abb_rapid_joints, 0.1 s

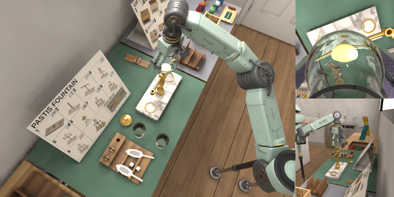R joints 61 114 -74 60 -75 115 -144, 735 -269 288, 0 0 -100, 50 87 0, 97. Torso joints 618. Base. Camera 668 232 961, 11 -42 -90, -94 -34 4
MoveAbsJ [61.3,114.2,-73.6,60.4,-75.3,115.3,-144.3], vmax, fine, tool0;
g_MoveTo 97.0;
Set_torso [617.8];
Set_base [0.0,0.0,0.0];

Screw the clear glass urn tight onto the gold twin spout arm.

MoveAbsJ [61.5,114.2,-73.5,60.7,-75.3,115.2,-144.1], vmax, fine, tool0;
g_MoveTo 87.6;
Set_base [0.0,-0.1,0.0];
